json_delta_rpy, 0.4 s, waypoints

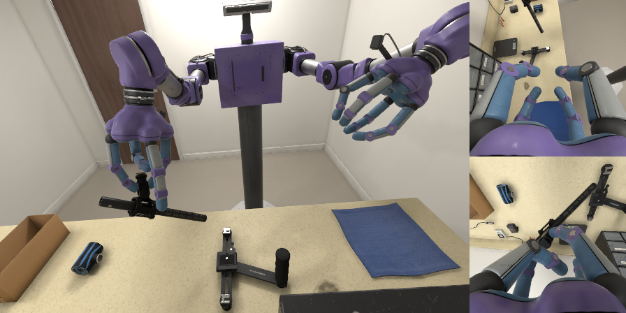R 842 -354 302, 25 -19 -95, 79 61 8, 56, tips 0 34 122, 18 0 181, 0 109 179, -18 0 181. L 782 156 369, 1 -74 -67, -83 -39 41, 50, tips 0 35 179, 34 0 178, 0 -34 178, -34 0 178. Camera 1244 -138 600, -85 1 -53, 7 99 -8

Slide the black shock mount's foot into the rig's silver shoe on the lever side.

{"right": {"position": {"x": -0.1, "y": 2.7, "z": 2.4}, "rotation": {"roll": -0.3, "pitch": 0.4, "yaw": 1.5}, "thumb": {"thumb_x": 0.0, "thumb_y": 0.5, "thumb_z": 0.6}, "index": {"index_x": -14.5, "index_y": 0.4, "index_z": -7.7}, "middle": {"middle_x": 0.0, "middle_y": -0.1, "middle_z": 0.1}, "ring": {"ring_x": 14.8, "ring_y": 0.2, "ring_z": -8.0}}, "left": {"position": {"x": 0.0, "y": 0.0, "z": 0.1}, "grip": 0.26, "thumb": {"thumb_x": 0.0, "thumb_y": -0.3, "thumb_z": 0.1}, "index": {"index_x": 0.3, "index_y": 0.0, "index_z": 0.1}, "middle": {"middle_x": 0.0, "middle_y": -0.3, "middle_z": 0.1}, "ring": {"ring_x": -0.4, "ring_y": 0.0, "ring_z": 0.1}}}
